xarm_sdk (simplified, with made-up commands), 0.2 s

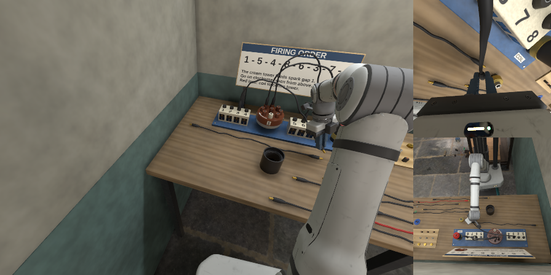R 605 -178 75, -15 -30 -94, 60 -79 15, 13. Base. Camera 5 167 599, 72 15 -68, 21 -98 0
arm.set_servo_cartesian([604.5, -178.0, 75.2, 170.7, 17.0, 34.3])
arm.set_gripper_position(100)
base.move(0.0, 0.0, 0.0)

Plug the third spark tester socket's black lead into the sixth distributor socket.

arm.set_servo_cartesian([626.3, -156.5, 92.3, 169.3, 9.0, 29.5])
arm.set_gripper_position(0)
base.move(-0.1, 0.0, 0.0)
